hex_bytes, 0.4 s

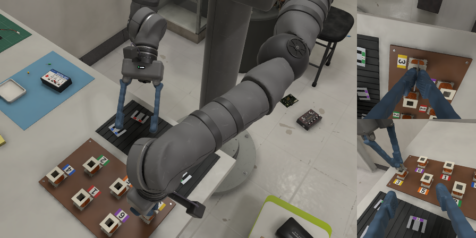R -101 614 459, -11 55 -83, -99 0 13, 70. L -63 679 276, -12 98 12, -62 2 -78, 1. Camera 748, 0 79 61, 100 0 0

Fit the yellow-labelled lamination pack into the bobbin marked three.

80080180080080080070280D8038158038A47FCFFF
